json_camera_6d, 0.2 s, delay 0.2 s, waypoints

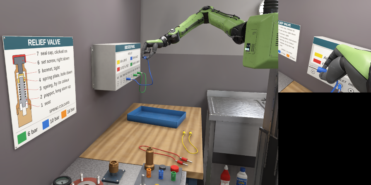R 38 -208 1421, -39 90 -19, -91 -40 -1, 3, tips 16 35 123, 16 61 125, 7 45 62, -10 43 56. Base. Camera 599, 1 -98 -22
{"arm": {"position": [0.038, -0.208, 1.421], "rotation": [0.088, -0.169, -0.982, -0.915, -0.404, -0.013], "gripper": 0.003, "thumb": [0.016, 0.035, 0.123], "index": [0.016, 0.061, 0.125], "middle": [0.007, 0.045, 0.062], "ring": [-0.010, 0.043, 0.056]}, "base": [0.000, 0.000, 0.000]}

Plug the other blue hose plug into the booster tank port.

{"arm": {"position": [0.049, -0.191, 1.434], "rotation": [-0.004, -0.268, -0.963, -0.875, -0.465, 0.133], "gripper": 0.000, "thumb": [0.017, 0.048, 0.119], "index": [0.017, 0.049, 0.121], "middle": [0.007, 0.045, 0.062], "ring": [-0.010, 0.043, 0.056]}, "base": [0.000, 0.000, 0.000]}
